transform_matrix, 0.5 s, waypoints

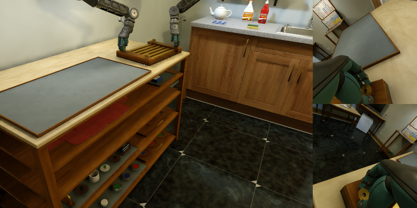R 88 -239 880, 1 -1 -100, -83 56 -1, 19, tips 13 29 124, 26 63 125, 6 64 125, -10 42 56. L 165 140 881, 0 0 -100, 59 -81 0, 20, tips 16 -29 124, 24 -63 125, 5 -64 125, -10 -43 56. Base. Camera -1090 826 1295, 68 -53 -50, -59 -80 5
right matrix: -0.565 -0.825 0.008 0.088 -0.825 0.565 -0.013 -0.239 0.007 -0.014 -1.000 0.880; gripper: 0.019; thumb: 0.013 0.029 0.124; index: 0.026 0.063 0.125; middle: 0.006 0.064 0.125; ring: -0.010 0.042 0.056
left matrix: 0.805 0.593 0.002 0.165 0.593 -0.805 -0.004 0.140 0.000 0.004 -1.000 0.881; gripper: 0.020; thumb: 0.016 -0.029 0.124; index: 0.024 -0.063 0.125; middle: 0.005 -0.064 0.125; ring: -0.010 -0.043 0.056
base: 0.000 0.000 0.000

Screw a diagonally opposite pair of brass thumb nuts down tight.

right matrix: -0.774 -0.633 0.010 0.086 -0.633 0.774 -0.008 -0.241 -0.002 -0.013 -1.000 0.882; gripper: 0.005; thumb: 0.021 0.058 0.112; index: 0.022 0.047 0.119; middle: 0.005 0.050 0.119
left matrix: 0.945 0.328 0.000 0.165 0.328 -0.945 -0.001 0.140 0.000 0.001 -1.000 0.881; gripper: 0.005; thumb: 0.016 -0.058 0.112; index: 0.021 -0.047 0.120; middle: 0.005 -0.050 0.119; ring: -0.010 -0.042 0.056
